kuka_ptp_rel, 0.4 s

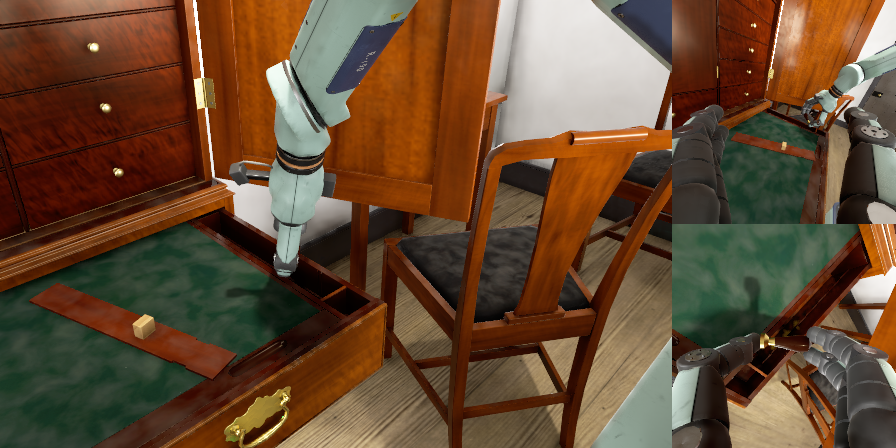R joints -57 66 -60 104 38 29 19, 666 -113 872, 36 -15 -92, 63 -68 36, 56, tips 0 -40 176, 15 39 178, -15 39 178. L joints 43 45 14 81 29 95 -52, 672 331 1051, 37 -92 -7, -88 -38 30, 152, tips 0 92 177, 15 -91 178, -15 -91 178. Torso joints 500. Camera 114 333 1305, 62 -61 -49, -70 -71 1

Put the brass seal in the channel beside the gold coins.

R: PTP_REL {A1 5.57, A2 -6.01, A3 7.99, A4 2.71, A5 -0.88, A6 -14.24, A7 -11.41}
R: GRIP(41.4)
